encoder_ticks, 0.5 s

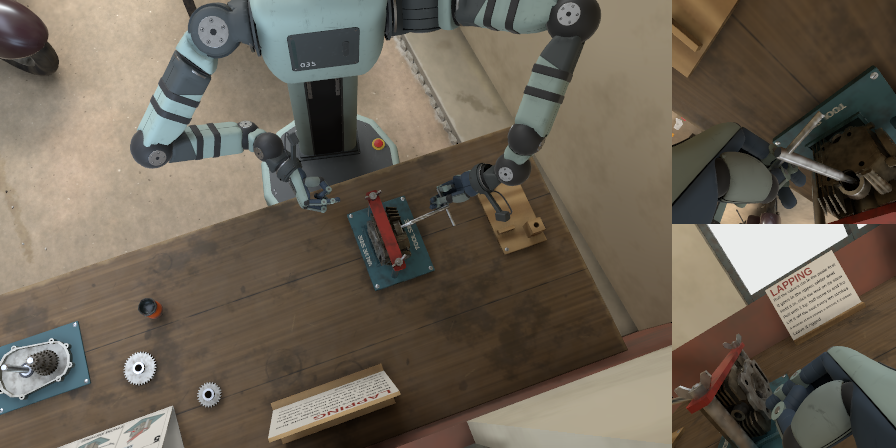R joints 50 45 57 131 -67 25 -70, 378 -15 101, 28 95 -17, 96 -29 -1, 0, tips 17 37 67, 15 40 104, 5 37 62, -8 34 55. L joints 134 54 21 110 21 -41 84, 429 196 133, 18 -94 -28, 40 -19 90, 0, tips 12 -52 97, 18 -36 103, 4 -25 95, -9 -37 47. Torso joints 771. Base. Camera 834 -45 1335, -31 2 -95, 13 99 -2
2613,2556,2698,3538,1280,2331,1253,0,17,37,67,15,40,104,5,37,62,-8,34,55,3569,2661,2284,3305,2288,1576,3005,0,12,-52,97,18,-36,103,4,-25,95,-9,-37,47,771,0,0,2048

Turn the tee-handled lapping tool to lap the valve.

2614,2554,2699,3538,1281,2335,1252,0,18,37,68,15,40,104,5,37,62,-8,34,55,3646,2902,2111,3498,2093,2088,2234,0,19,-72,82,14,-22,94,3,-23,94,-9,-36,47,770,0,0,2048
